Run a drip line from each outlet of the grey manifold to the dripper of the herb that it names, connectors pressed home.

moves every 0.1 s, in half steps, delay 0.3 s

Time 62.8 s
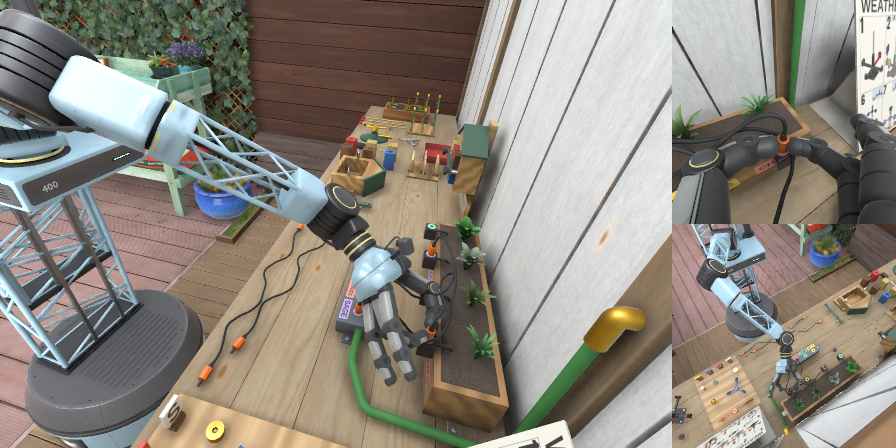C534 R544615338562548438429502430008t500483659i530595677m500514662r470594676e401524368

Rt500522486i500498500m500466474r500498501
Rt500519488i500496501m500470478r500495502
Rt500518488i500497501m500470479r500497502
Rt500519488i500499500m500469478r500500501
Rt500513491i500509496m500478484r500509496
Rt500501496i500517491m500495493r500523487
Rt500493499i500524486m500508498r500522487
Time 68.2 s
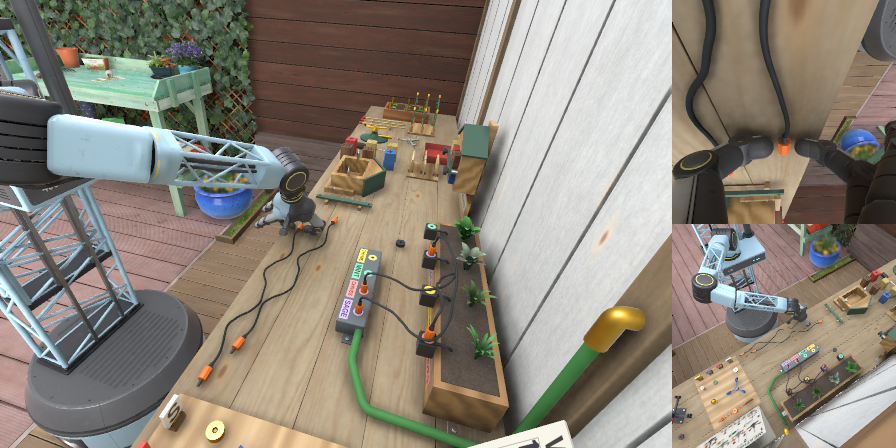C534 R478645455506590542404494526024t500475657i530625656m500523660r470625657e393540354

Rt500503501m500495500
Rt500503501m500495500
Rt500503501m500495500
Rt500503501m500495500
Rt500502499i500499501m500494497r500499501
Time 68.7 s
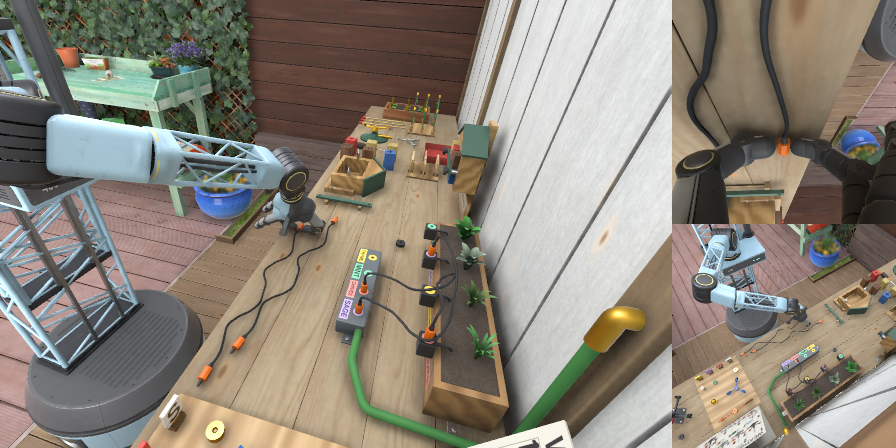C534 R478645455506590542404494526016t500478657i530625656m500517660r470625657e393540354

Rt500511494i500495505m500481488r500496504
Rt500518488i500493506m500470477r500493506
Rt500520487i500493506m500468475r500493506
Rt500522487i500492506m500467474r500492506
Ri500492506m500466474r500492506
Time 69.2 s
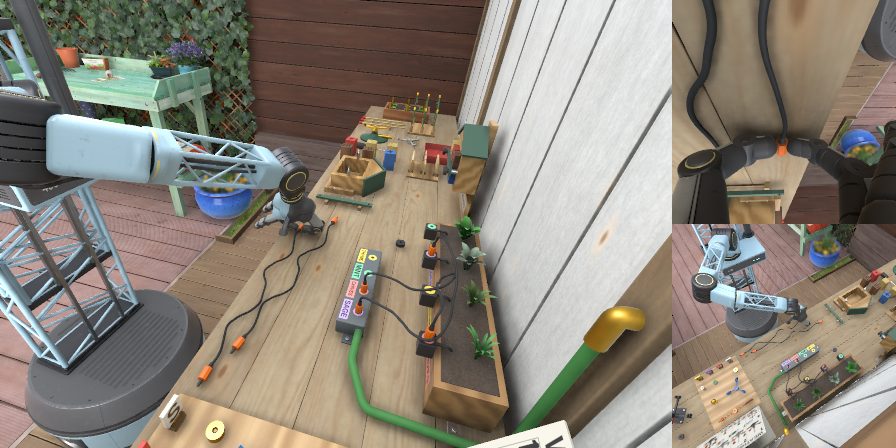C534 R478645455506590542404494526009t500480656i530623659m500512659r470623658e393540354

Ri500492506r500492506
Ri500492505r500492505
R498502501i500492505r500492505
R504486495495498503500i500492505r500492505
R512466484486496503500i500492504r500492505
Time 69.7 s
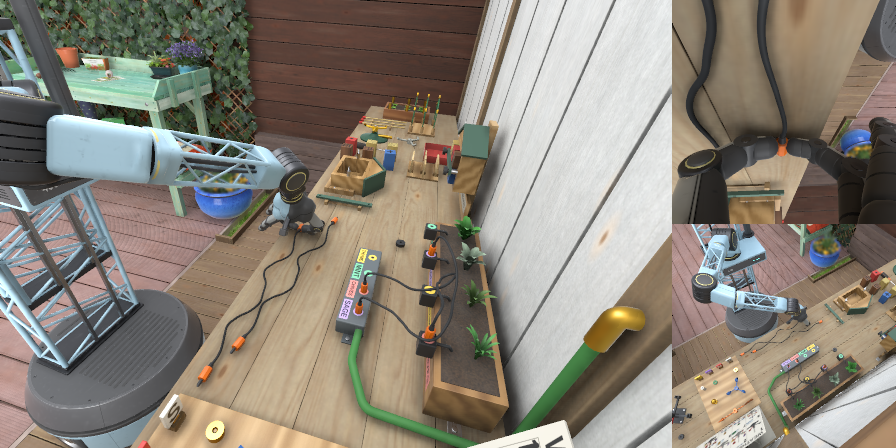C534 R478645455505590542404493526008t500481657i530611668m500512660r470611668e393540354

R530452463469490505500i500494503r500493504
R548450442454484507500t500519489i500495502m500469477r500494503
R560452434444482510500t500516491i500493503m500474481r500495502
R560452431440482507500t500515491m500474482
R559454432437480505500t500517490m500471479r500497501e556442608
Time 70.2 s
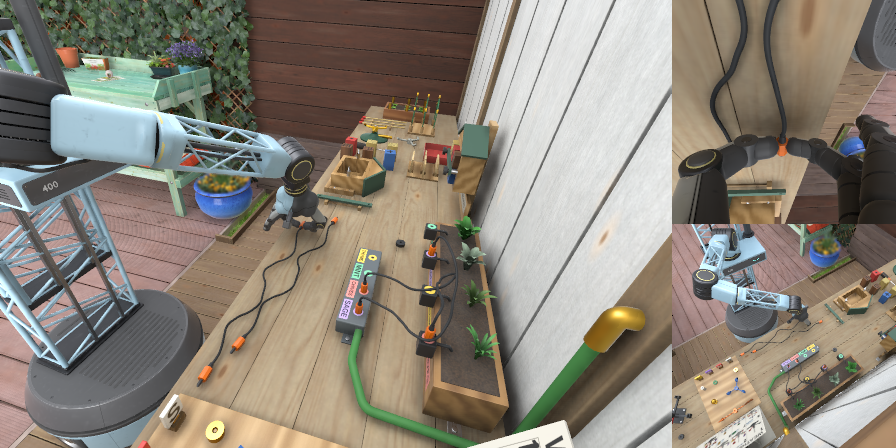C534 R481640450502594533403494524008t500481657i530600674m500513660r470601674e396533359

R559458429436480503500t500520488m500468476r500498501
R563466427436480500500t500522486i500501500m500466472
R565472426436480499500
R565480426437480498500
R567486425436480496500t500521486
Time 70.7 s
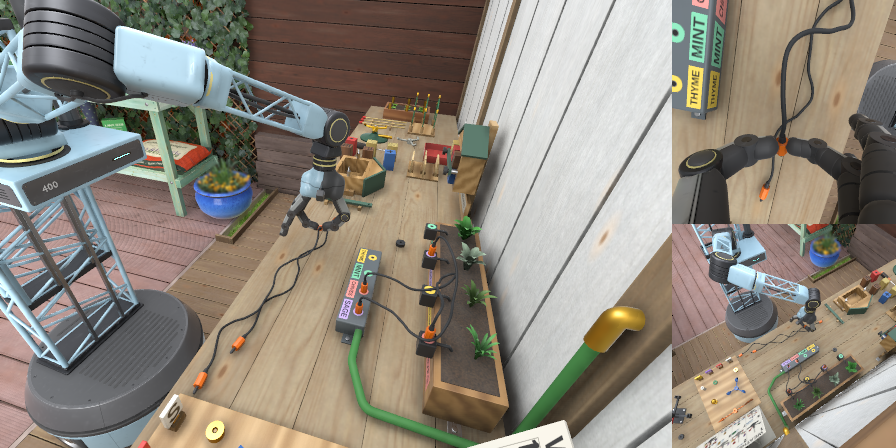C534 R496629432495598483400497508008t500481657i530593677m500513660r470595676e409517384

R566490424437478493500
R567492425436476491500
R564494429437478489500
R558498435443478488500
R539508454456482490500
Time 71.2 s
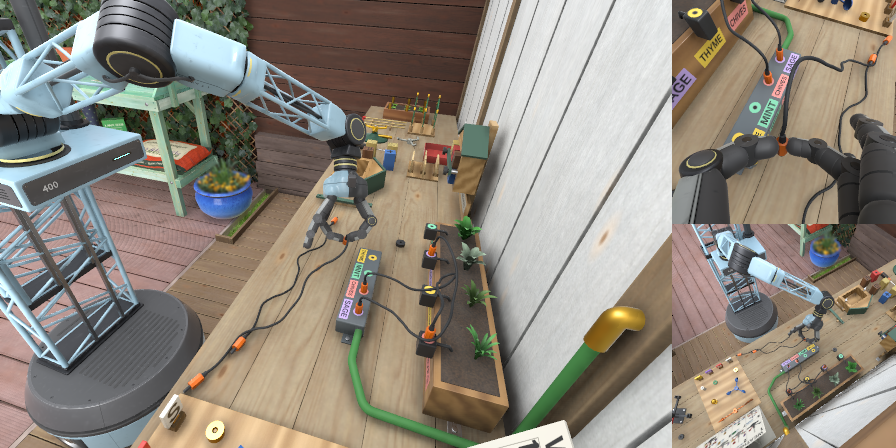C534 R513623411505577436400498491008t500482657i530595677m500513660r470594677e420516406

R521512472470488491500
R509512491484494495500
Rt500520487i500499500m500467474
Rt500517490i500497501m500471479r500497501
Rt500514492i500495502m500476483r500495502
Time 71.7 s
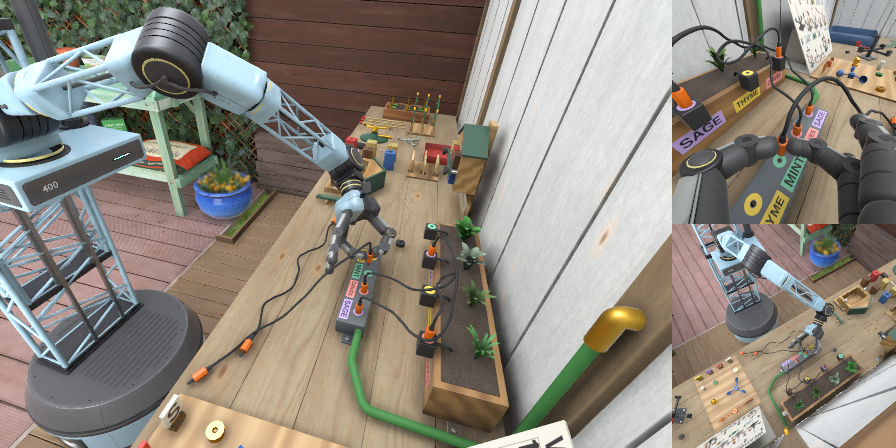C534 R525623397522542412403499475008t500482657i530595677m500513660r470594677e427524418

Rt500511494i500494502m500480487
Rt500510495i500498501m500482489r500498500
R500504500497500499500i500501499r500501499
R498510501495500498500i500504498r500503498
R497516504494500497500
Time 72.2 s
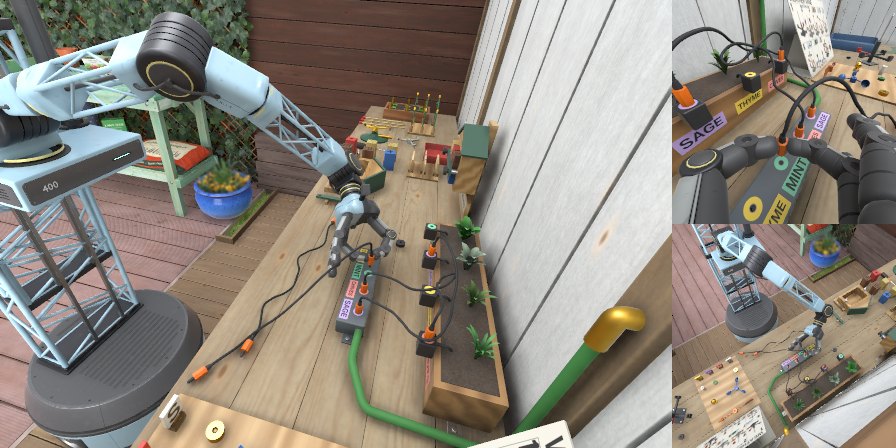C534 R526624397523541412403499475008t500481658i530589679m500513661r470590679e427524419

R496518502i500503499r500503499
R498518501
R500516500
R501512502
R500508500
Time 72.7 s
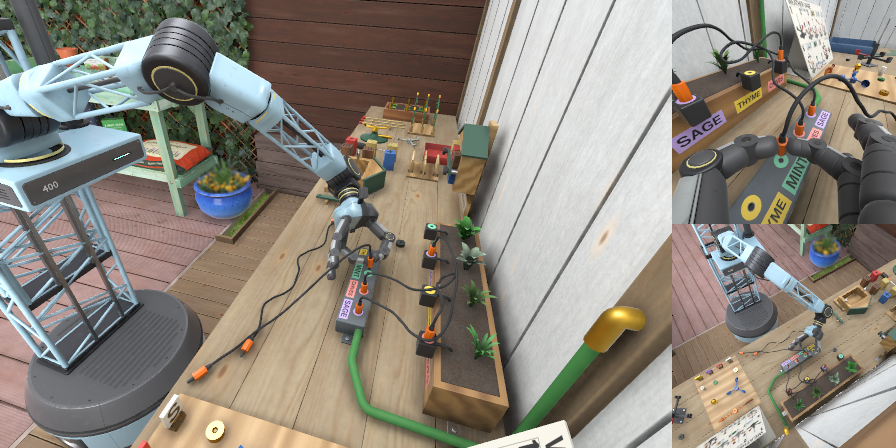C534 R525626397524538410403500475008t500481658i530593677m500512661r470592677e428526420

R500504500
R500504500
R500504500
hold
R500502500
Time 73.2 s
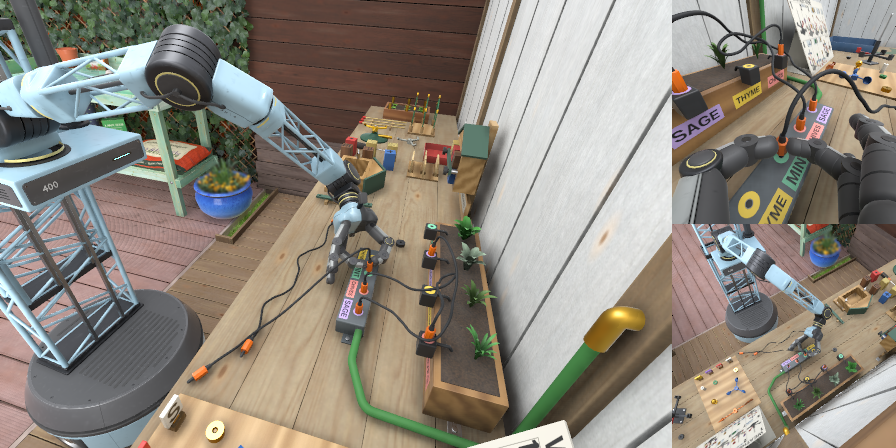C534 R525629397524537410403500475008t500481658i530594677m500512661r470594677e429529420

R500502500
hold
R498502501
hold
Rt500511493i500501500m500481487r500501500
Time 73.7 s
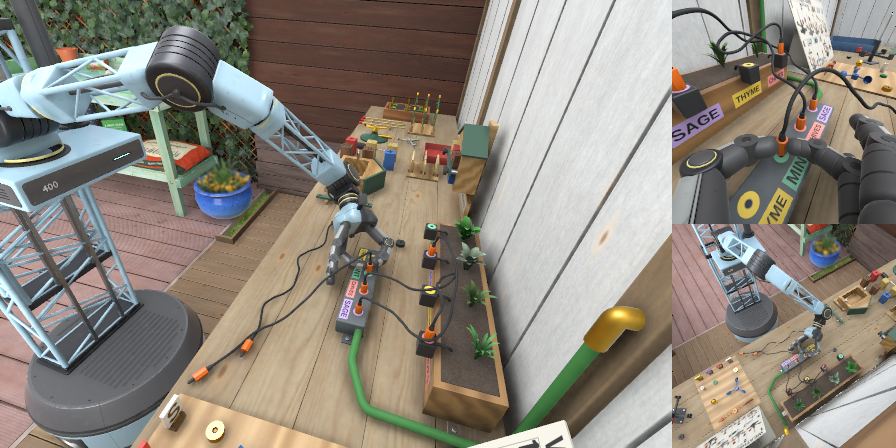C534 R525630397524537410403500475008t500481658i530594677m500512661r470594677e429529420

R500502500t500514492m500478485
Rt500515491m500476483
Rt500518488m500471478
R499502503t500520487m500469476
R498504505t500522485m500466472
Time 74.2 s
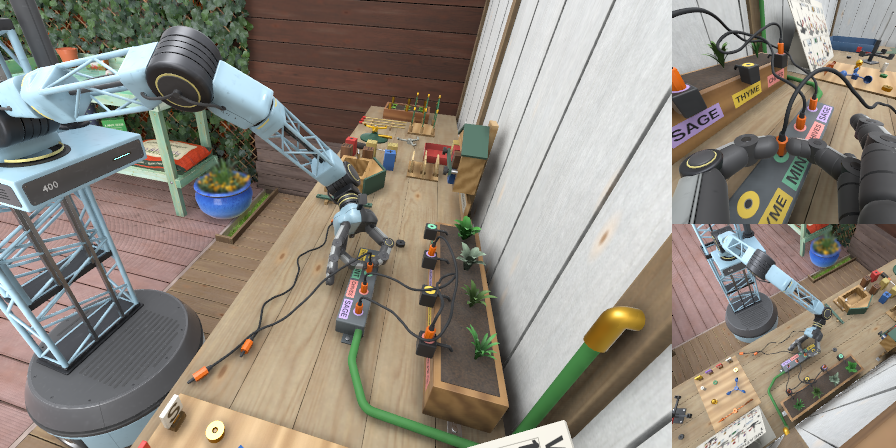C534 R525630397524537410403500475008t500481658i530595677m500512661r470595676e429529420

hold
R500506504
R499508503
R499508503
R499508503
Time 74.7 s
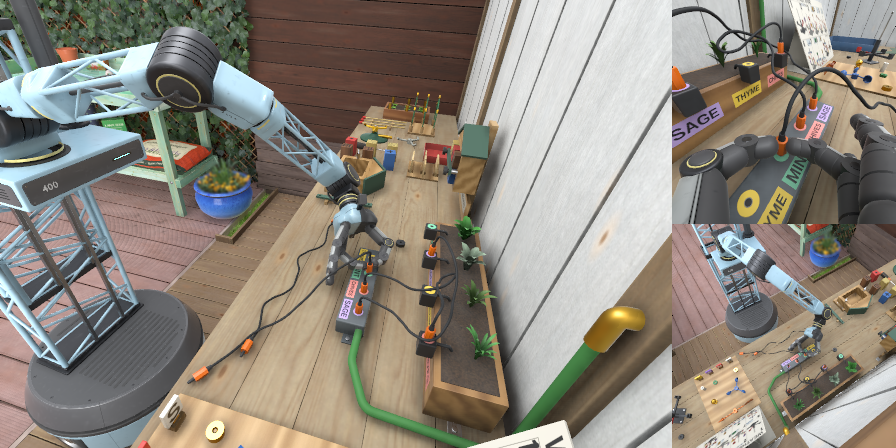C534 R525630397524537410403500475008t500481658i530595677m500512661r470595676e429530421

R499510503
R499512503
R499512503
R499512503
R499514503
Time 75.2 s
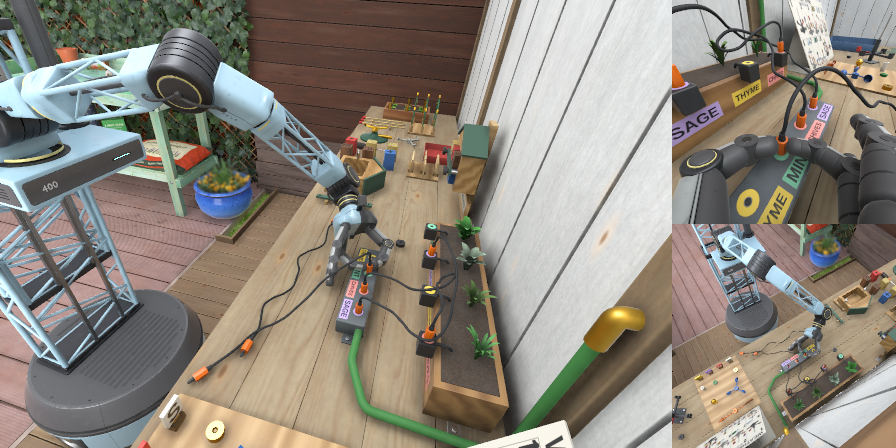C534 R525631397524537410403500475008t500481658i530595677m500512661r470595676e429530421

R499516503
hold
R499514503
hold
R499516503
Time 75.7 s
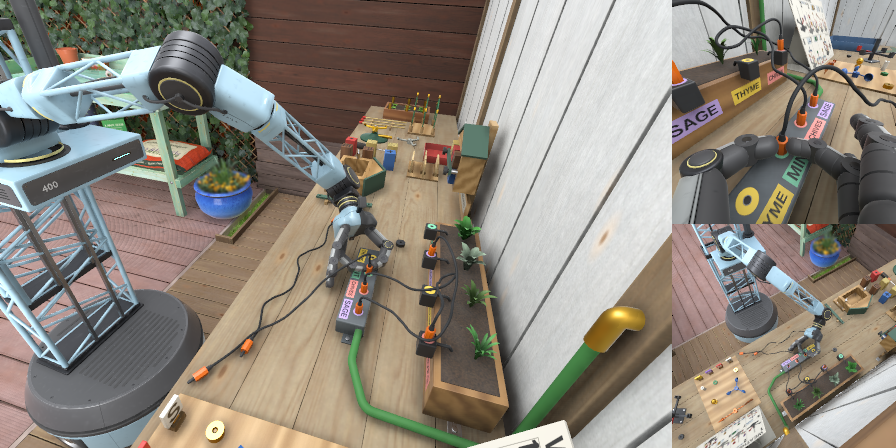C534 R525632397524537410403501475008t500481658i530595677m500512661r470595676e429531421

hold
hold
R499508503
R499502503
R499500503
R499498503
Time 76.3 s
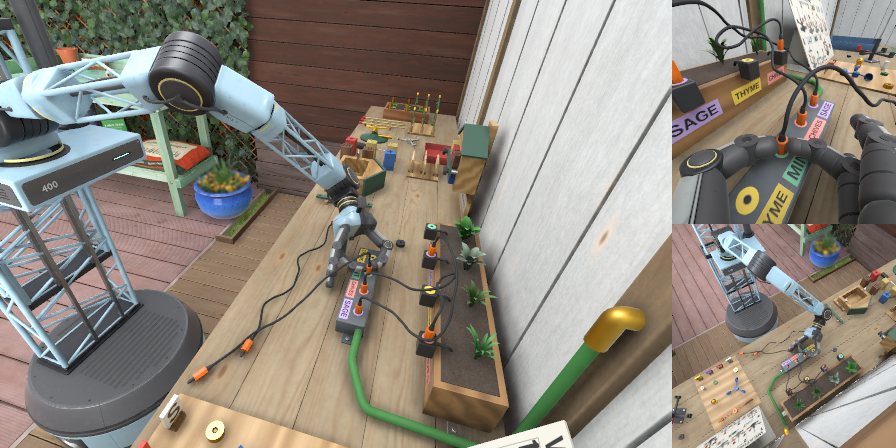C534 R525632397524537410403501475008t500481658i530595677m500512661r470595676e429531421

Re498500492
hold
hold
hold
Rt500512493m500481488
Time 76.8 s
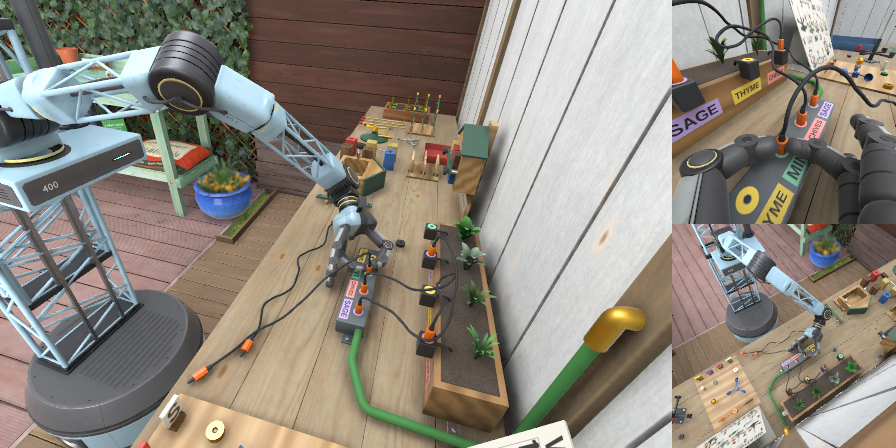C534 R525632397524537410403500475008t500481658i530595677m500512661r470595676e429531420

Rt500499500m500499500
Rm500501500
Rt500499500
R500498500t500499500m500501500
Rt500498500m500501500
Rt500494500i500502499m500505500r500502499
Rt500492500i500515491m500510499r500515492
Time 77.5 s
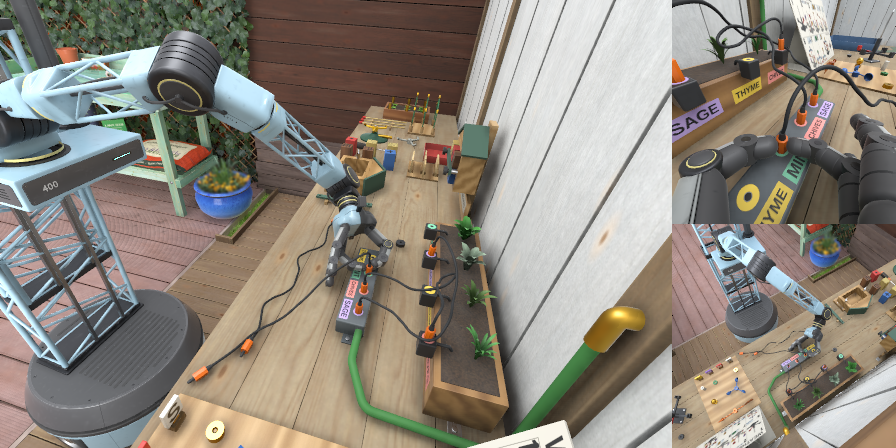C534 R525632398524537410403500475010t500480658i530595677m500514661r470595676e429531420

Rt500495500i500521488r500519489
Rt500498499i500520487r500518489
Rt500501500i500516489m500502500r500515489
Rt500501500i500506495r500512491
Ri500504497
Ri500505496r500505496
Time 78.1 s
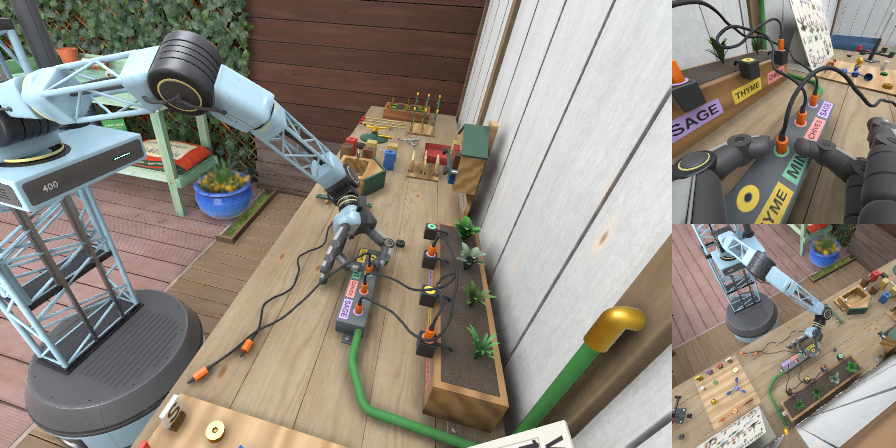C534 R525632398524538410403500475026t500474658i530616664m500523660r470614666e429531420

R498496505503500501500i500505496
R494492515504496503500i500505496
R483484523508490507500
R465476528515482515500i500502498
R451470511523476522500i500502498
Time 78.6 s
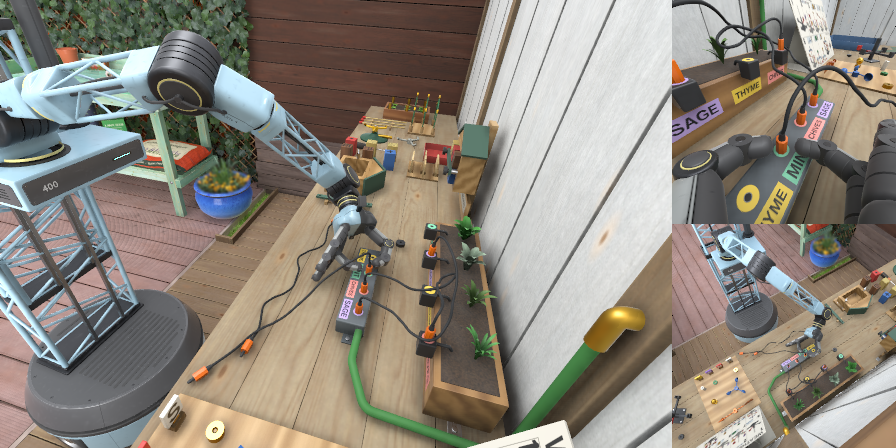C534 R525632398523538411403500475025t500475658i530621660m500523660r470624657e429531420

R440474482529468528500
R435480456530464534500i500503497
R432484446529462537500
R432486446527462538500
R433490443525462539500
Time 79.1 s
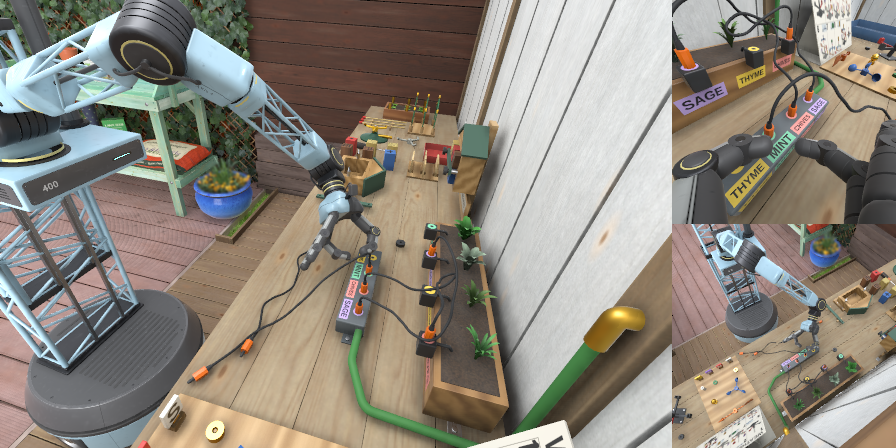C534 R516627401532554422410492458025t500475658i530623659m500523660r470624657e420513409

R433490439523462538500e408454409
R434492438520462537500
R435494439517462536500
R437496443515462537500
R439498442513460536500
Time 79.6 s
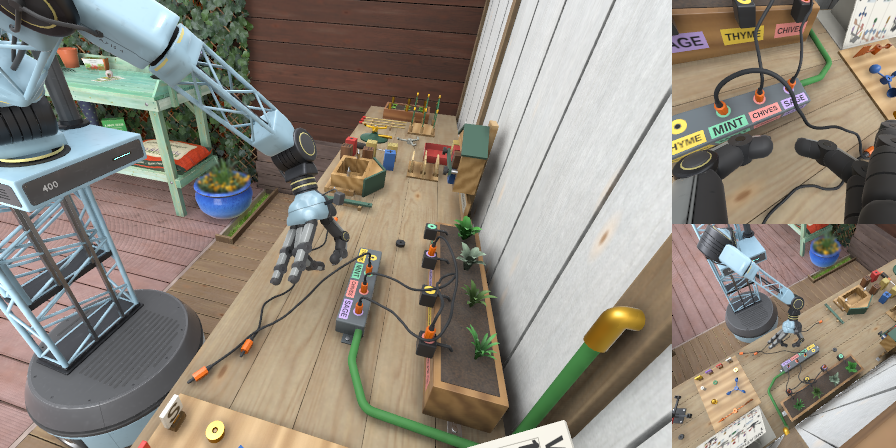C534 R499624388531579448434478428025t500475658i530622659m500523660r470624657e397495385

R439498438510460535500
R436502437510458535500e442518436
R436504437508458536500e450524441
R439508438506456536500e459524449
R442508438503454535500e468522458
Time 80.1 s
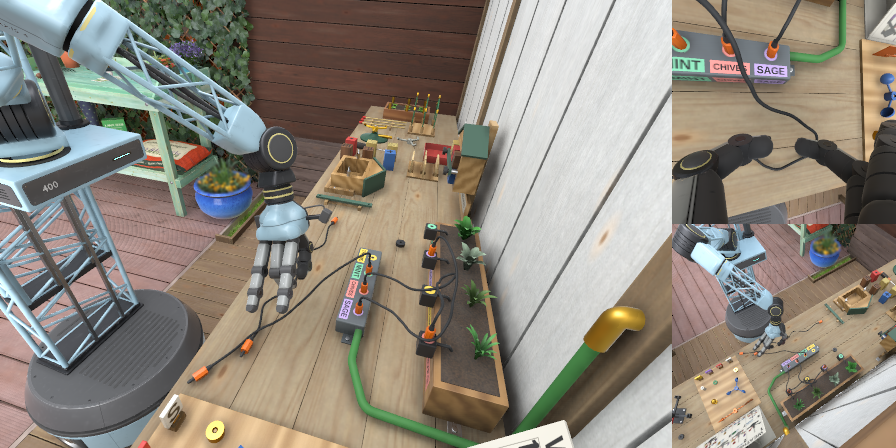C534 R482623374519592467472473408025t500475658i530622659m500523660r470624657e380491369

R440512439500454534500e473524462
R442516438499452532500e477522469
R443518437497452533500e481522474
R443518437497450533500e486518478
R443520437495448532500e488516482
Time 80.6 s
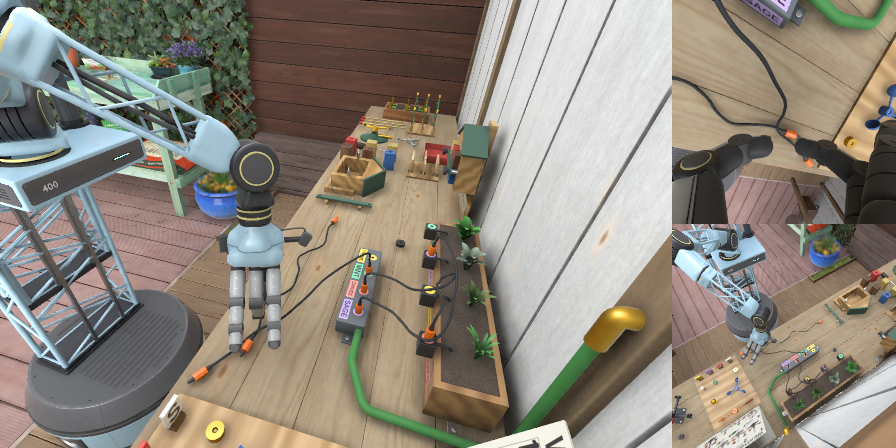C534 R464626357499597475523476406025t500475658i530622659m500523660r470624657e368498355

R447520440494448531500
R452520444494450531500
R461520453494456526500
R469520464494466519500
R481516481495478512500
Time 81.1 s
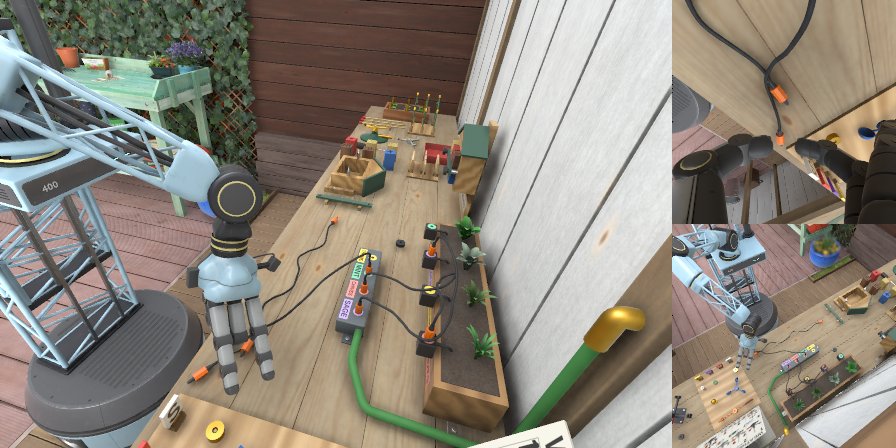C534 R450631341485594469567486427025t500475658i530622659m500523660r470624657e364502350

R492514493497490506500
R500510500
hold
hold
hold
